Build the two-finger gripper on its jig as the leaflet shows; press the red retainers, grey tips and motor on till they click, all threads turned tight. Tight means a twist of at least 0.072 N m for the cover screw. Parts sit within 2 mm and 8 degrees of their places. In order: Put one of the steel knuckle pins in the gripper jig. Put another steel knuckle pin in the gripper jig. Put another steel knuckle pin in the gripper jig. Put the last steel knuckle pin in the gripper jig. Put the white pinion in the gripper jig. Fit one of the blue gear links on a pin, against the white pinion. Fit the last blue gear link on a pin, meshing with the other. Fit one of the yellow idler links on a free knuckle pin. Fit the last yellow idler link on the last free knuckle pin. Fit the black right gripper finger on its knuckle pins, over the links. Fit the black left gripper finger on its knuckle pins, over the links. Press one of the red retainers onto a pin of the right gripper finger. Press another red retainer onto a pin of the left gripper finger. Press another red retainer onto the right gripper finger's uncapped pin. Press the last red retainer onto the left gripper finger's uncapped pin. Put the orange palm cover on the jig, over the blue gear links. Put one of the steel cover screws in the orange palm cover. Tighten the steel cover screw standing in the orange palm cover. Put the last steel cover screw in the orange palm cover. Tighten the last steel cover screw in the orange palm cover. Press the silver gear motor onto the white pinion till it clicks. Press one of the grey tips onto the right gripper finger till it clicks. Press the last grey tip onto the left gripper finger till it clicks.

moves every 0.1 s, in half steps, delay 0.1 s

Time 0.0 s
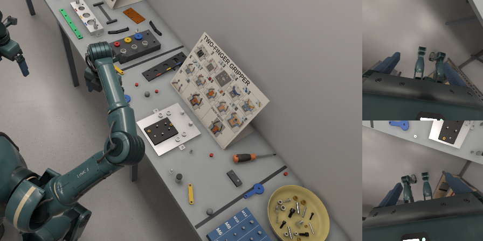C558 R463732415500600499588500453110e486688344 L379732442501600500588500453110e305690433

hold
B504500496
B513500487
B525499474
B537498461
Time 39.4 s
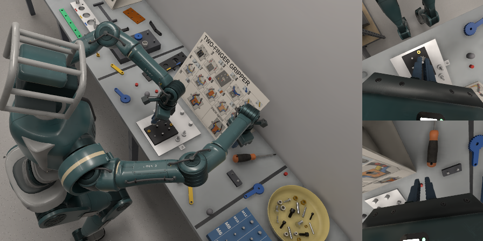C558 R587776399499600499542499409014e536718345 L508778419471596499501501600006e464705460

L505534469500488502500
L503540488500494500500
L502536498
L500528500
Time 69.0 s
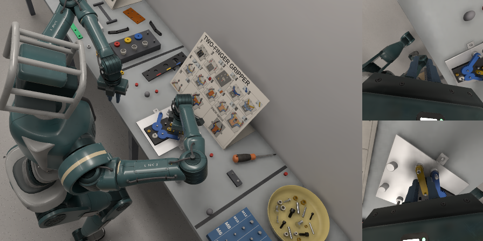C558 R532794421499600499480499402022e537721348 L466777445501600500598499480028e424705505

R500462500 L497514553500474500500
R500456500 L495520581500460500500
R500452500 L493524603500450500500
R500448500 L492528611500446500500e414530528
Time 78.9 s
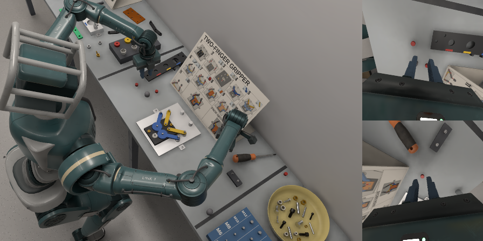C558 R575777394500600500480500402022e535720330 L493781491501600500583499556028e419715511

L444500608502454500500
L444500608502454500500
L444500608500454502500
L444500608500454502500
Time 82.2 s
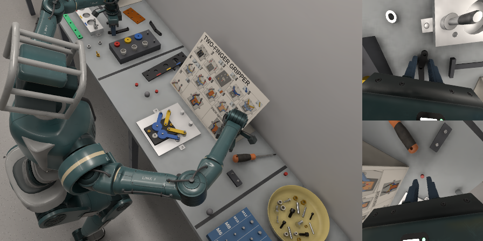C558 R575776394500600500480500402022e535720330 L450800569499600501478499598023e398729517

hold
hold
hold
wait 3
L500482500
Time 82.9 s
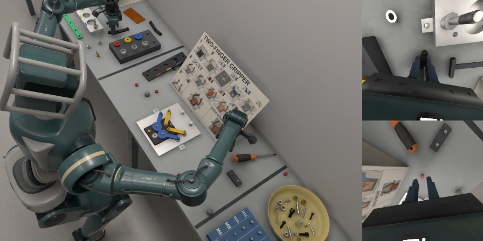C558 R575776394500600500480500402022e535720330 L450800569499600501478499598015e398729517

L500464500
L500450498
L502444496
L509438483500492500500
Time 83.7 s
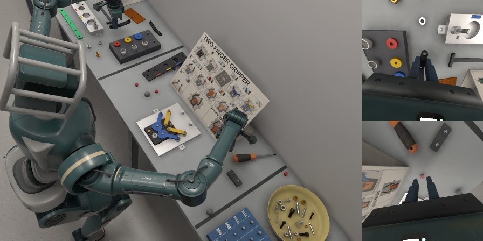C558 R575776394500600500480500402022e535720330 L457781555499600502456498590015e393720516

L550500391498450500500e506480495
L550502389498450500500
L550502389500450500500
L552500391500450500500
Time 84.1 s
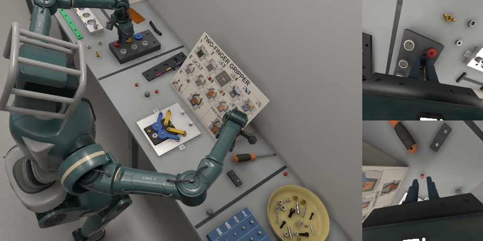C558 R575777394500600500480500402022e535720330 L468781531499600502426498567015e396716515

L550500391500450500500
L547502395500452500500e549474489
L543502404498454500500e551476487
L535512422498464500500e545484488
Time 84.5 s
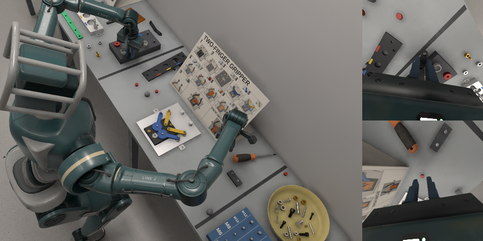C558 R575776394500600500480500402022e535720330 L479781508498600501407498537015e407711513

L525524445500474500500
L514526473500486498500
L503522492
L500514500
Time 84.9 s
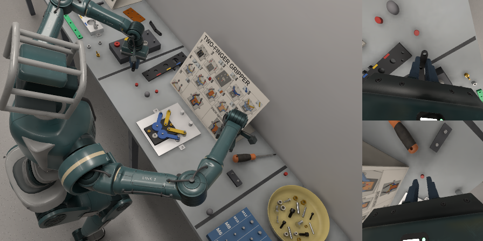C558 R575777394500600500480500402022e535720330 L482786500499600501403499525015e412711512

hold
L500500502
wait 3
B500501497
B499506488
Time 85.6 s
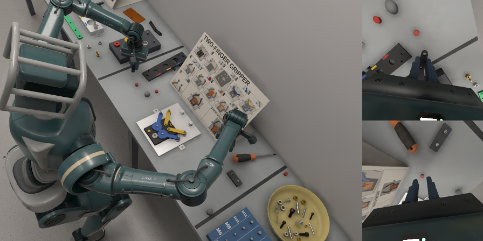C558 R575776394500600500480500402022e535720330 L483787500499600501403499526015e412712512

B498513476
B496519463
B496524452
B496528444
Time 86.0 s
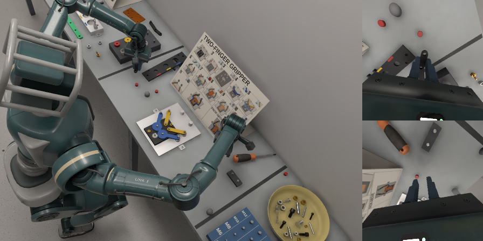C558 R571777385500600500471500404022e523720324 L488787499499600501406499534015e420712518

B495532437
B495534433
B495534432
B495533433
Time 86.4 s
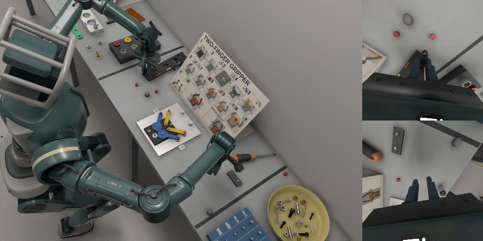C558 R557776363500600500451500413022e499720315 L501787493499600501416499554015e437712526

B495532437
B496529443
B497524451
B497519461
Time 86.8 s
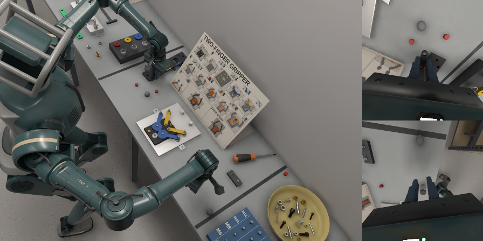C558 R544776350500600500437500422022e477720312 L509787487499600501426499567015e453712530

B497513473
B498507486
hold
hold
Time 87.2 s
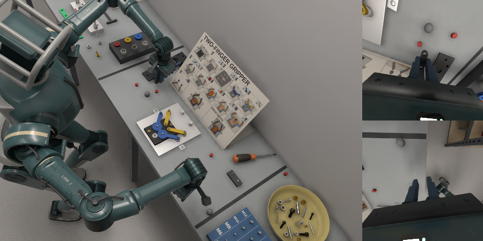C558 R537776345500600500432500427022e470720312 L513787484500600501430499572015e458712531

hold
hold
L505490488
L511482469
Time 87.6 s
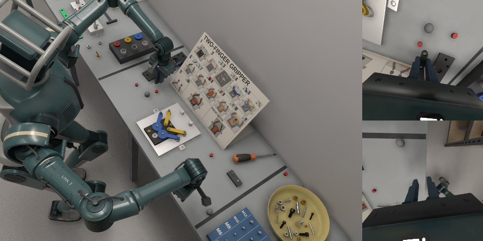C558 R537776345500600500432500427022e470720312 L513787484499600501430499572015e458711530

L523488440
L530498413
L537500398
L538500392
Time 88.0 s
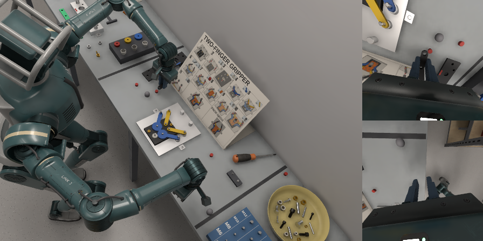C558 R537777345500600500432500427022e470720312 L518784469499600501430498572015e469710517

L540500392498500498500
L540500392
L538500392
L538500392e530512393
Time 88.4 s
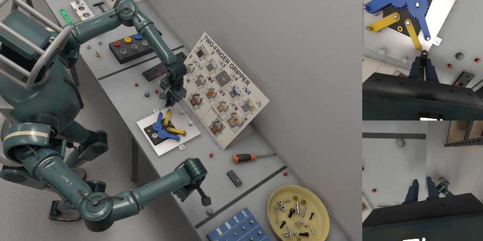C558 R537776345500600500432500427022e470720312 L527784445499600501430499572015e479713496

L537500398
L535500404
L531502421
L523504440
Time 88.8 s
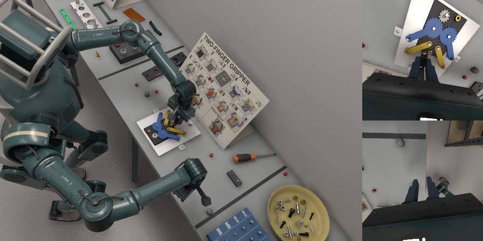C558 R537777345500600500432500427022e470720312 L535784423499600501430499572015e483718473

L515510465500498498500
L507514485
L504512498
hold
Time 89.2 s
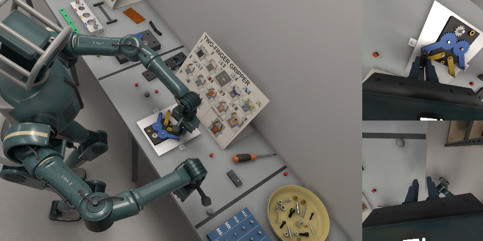C558 R537777345500600500432500427022e470720312 L538787416500600501430500571015e483722466

L500500500
hold
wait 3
L500502502
L502506502498500498500
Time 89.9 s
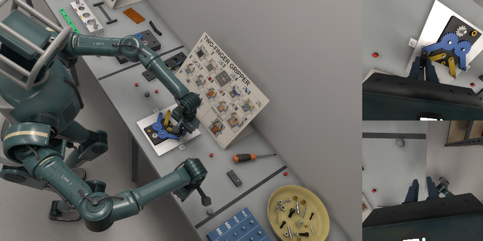C558 R537777345500600500432500427022e470720312 L538787416500600501430500571015e483722466

L502510500
L502510500
L500510500
L500510500
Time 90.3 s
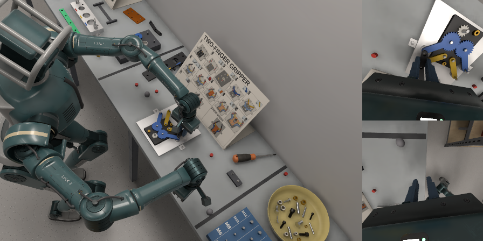C558 R537777345500600500432500427022e470720312 L538789417501600500430501571015e483723467

L500512500
L500512498
L500510498
L500510500
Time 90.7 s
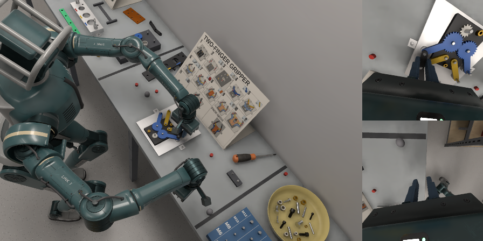C558 R537777345500600500432500427022e470720312 L538791416501600500430501571015e484724467

L500508500
hold
hold
L500500500
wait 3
L500500500500500500510
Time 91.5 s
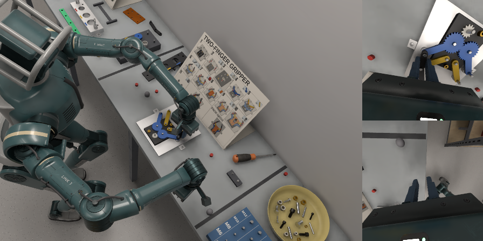C558 R537777345500600500432500427022e470720312 L538792416501600500430501571015e484724467

L500500500500500500507
hold
hold
L500490500
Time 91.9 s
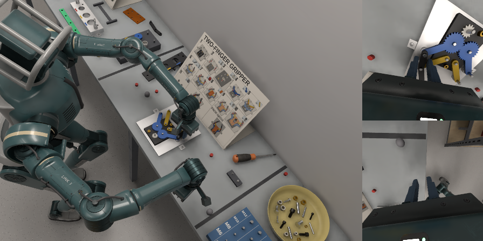C558 R537776345500600500432500427022e470720312 L538792416501600500430501571022e484724467

L500468500
L499452506500502500500
L496454520500506500500
L492466547498512498500
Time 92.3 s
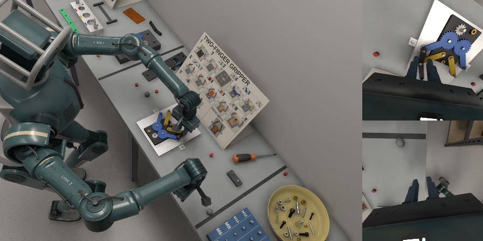C558 R537776345500600500432500427022e470720312 L538784418501600500431501573022e483719470

L487484581498522496500
L484496606496530496506
L478500616496532496500
L479500618497532494500
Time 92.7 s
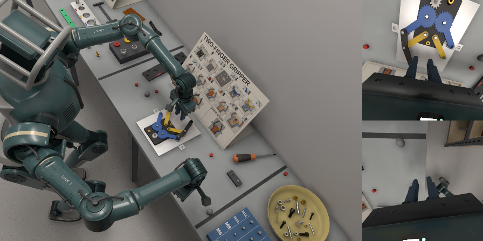C558 R537777345500600500432500427022e470720312 L534782440504600496447505585028e480714494

L479500618497534494500
L478500616498534496500
L480500616497532494500e448502595
L481500618497532494500e442504590
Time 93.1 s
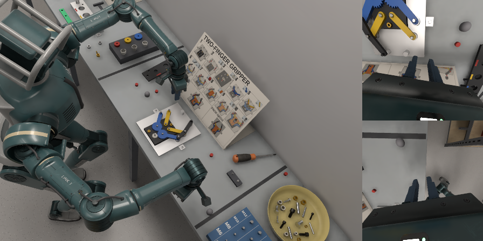C558 R537777345500600500432500427022e470720312 L529782466508599493471509595028e469714518

L479500618497532494500
L480500616499532494500
L480500616499534494500
L478498616499534492500
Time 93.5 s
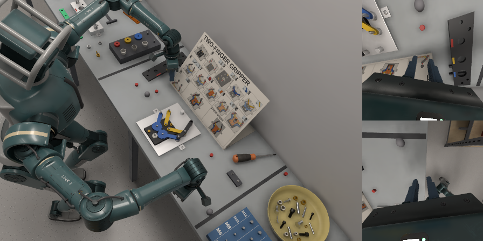C558 R537777345500600500432500427022e470720312 L525782492511599489496511599028e455718536

L479500618499532492500
L481500618499532492500
L480500616499532492500e439518536
L478500616501534492500e442516529
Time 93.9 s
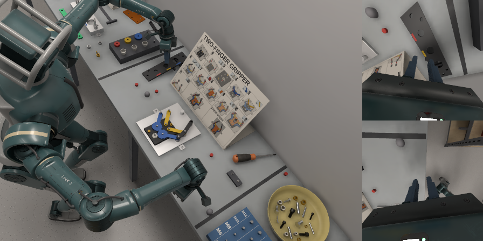C558 R537777345500600500432500427022e470720312 L520782518514598485521512597028e440723546

L478500616501534490500e452520524
L481500618501532490500e459514518
L481500618501532490500
L480498616501534490500
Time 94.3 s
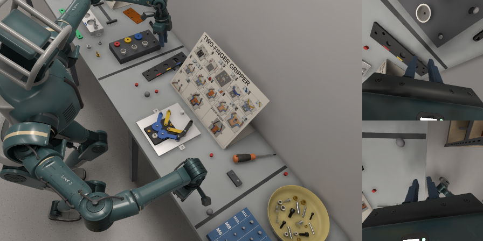C558 R537777345499600500432500427022e470720312 L515781544517597482545508589028e431727551

L478500616501532490500
L480502612503532490500
L483500604503530490500
L486504588503524492500
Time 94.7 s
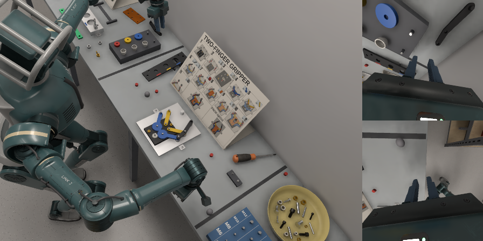C558 R537776345500600500432500427022e470720312 L510781569519596479565504576028e431729551

L490516565501518494500
L494528543502512496500
L498536522502506498500
L501538508502502498500
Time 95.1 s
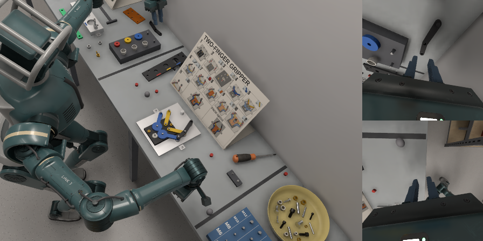C558 R537776345500600500432500427022e470720312 L508787579520595477573501569028e435731549

L500532502
L500522502
L500510500
hold
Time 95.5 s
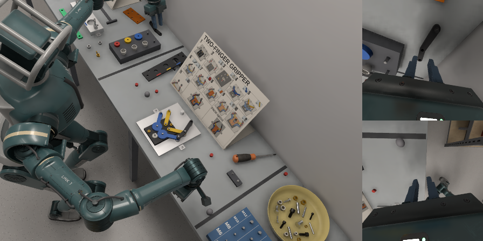C558 R537777345500600500432500427022e470720312 L508792580521595478573500569028e435733550

hold
hold
hold
L498510496502502502500
L495520494
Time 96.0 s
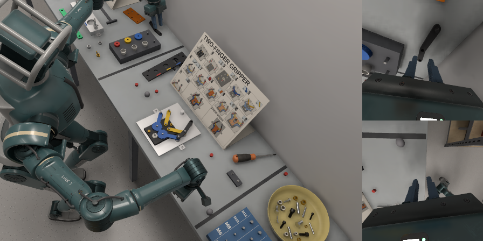C558 R537776345500600500432500427022e470720312 L508793579520596479573500568028e435733550

L496526496
L498526498
L500522498
L500516500502500500500
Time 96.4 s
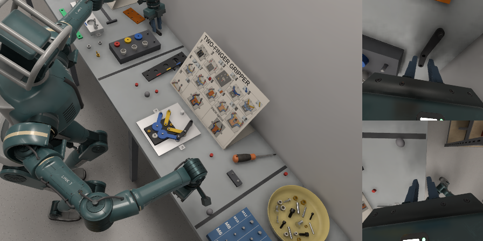C558 R537777345500600500432500427022e470720312 L507798579520596479573500568028e434735550

L500508500
hold
hold
L500500500500500500472
hold
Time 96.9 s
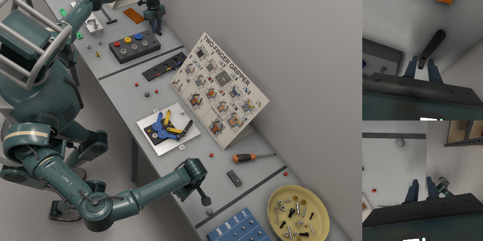C558 R537777345500600500432500427022e470720312 L507799579520596480573499568027e434735550

hold
hold
hold
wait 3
L500482500
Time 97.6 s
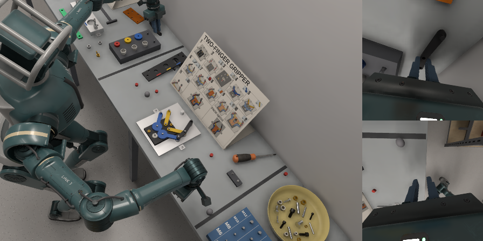C558 R537777345500600500432500427022e470720312 L507799579520596480573499568015e434735550

L500464500
L500452500e498480500
L500444498e498474500
L501436484502506500500e490478503
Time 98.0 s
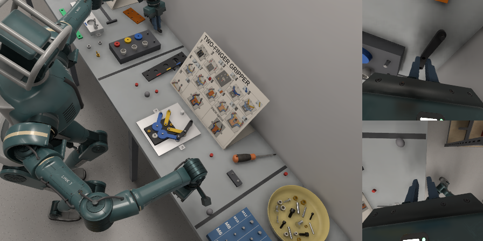C558 R537776345500600500432500427022e470720312 L507791579520596480573499568015e433731550

L503436462504516502500
L505458427506530501500
L511486397508542501500
L512498384510548503500
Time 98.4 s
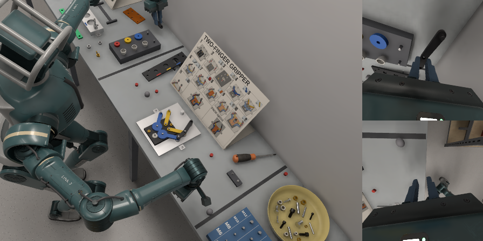C558 R537776345500600500432500427022e470720312 L509780567516597480584497555015e429728551

L509500383508550503500
L509500383506550503500
L511502382504550504500e531484487
L511502382504550504500e541478482
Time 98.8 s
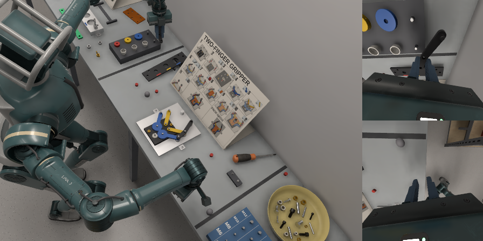C558 R537776345500600500432500427022e470720312 L511780541507598483598497520015e434726549

L511500382504550504500
L509500383502548504500
L509500383500548504500
L511500382498550504500
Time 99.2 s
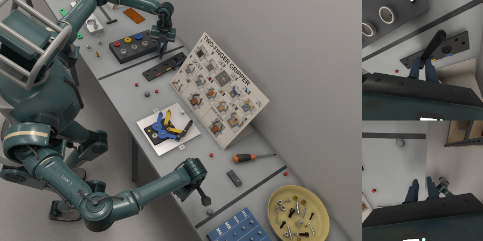C558 R537777345500600500432500427022e470720312 L514780515498599485598499482015e445723544

L511500382498550504500e566486454
L511500382496550504500e567484446
L512500384496550504500
L512500384494548505500
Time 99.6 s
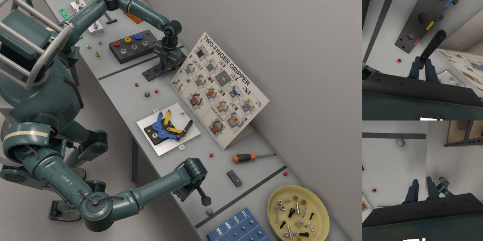C558 R537777345500600500432500427022e470720312 L517780488488598486584502446015e460721532

L509498383494548505500
L509498383492548505500
L512500386493546507500
L511500399492542505500e549506415
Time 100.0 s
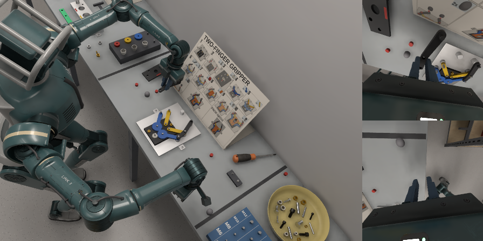C558 R537776345500600500432500427022e470720312 L519780463479597488558502419015e474722514

L506502415492536505500e535504426
L505512441494524503500
L503526466496514500500
L503528484498506500500
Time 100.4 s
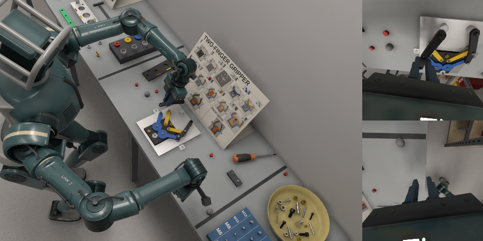C558 R537777345500600500432500427022e470720312 L521783446474596489537500407015e480724502

L501522494
L500514500
hold
hold
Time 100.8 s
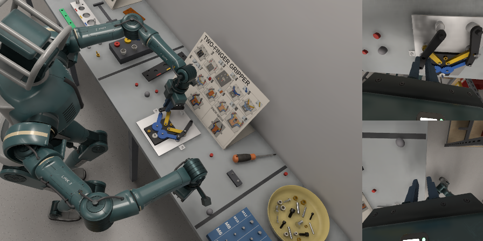C558 R537777345500600500432500427022e470720312 L521786445473596489536500407015e481726501

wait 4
L502502500
L504506498
L506508497
L504510500
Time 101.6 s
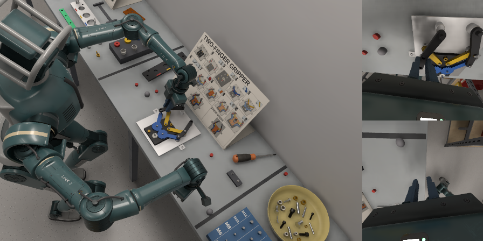C558 R537776345500600500432500427022e470720312 L521787445473596489536500407015e481726500

L500512500
L498512500
L500510500
L500510500
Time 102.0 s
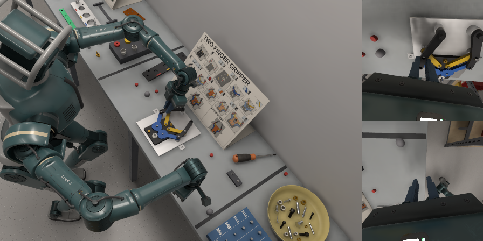C558 R537777345500600500432500427022e470720312 L522789445473596489536500407015e481728500

L500510500
L500510500
L500508500
L500506498
